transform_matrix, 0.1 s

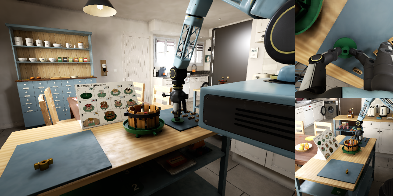R 639 -221 51, 0 1 -100, 50 -87 -1, 21, tips 0 -19 175, 30 113 167, 0 25 178, -30 116 165. Camera 8 475 360, 79 -58 -19, -59 -81 -2
matrix: 0.869 0.495 -0.004 0.639 0.495 -0.869 0.007 -0.221 0.000 -0.008 -1.000 0.051; gripper: 0.021; thumb: 0.000 -0.019 0.175; index: 0.030 0.113 0.167; middle: 0.000 0.025 0.178; ring: -0.030 0.116 0.165

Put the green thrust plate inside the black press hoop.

matrix: 0.860 0.510 -0.005 0.640 0.510 -0.860 0.007 -0.215 0.000 -0.008 -1.000 0.076; gripper: 0.006; thumb: 0.000 0.011 0.160; index: 0.030 0.110 0.169; middle: 0.000 -0.022 0.153; ring: -0.030 0.110 0.169
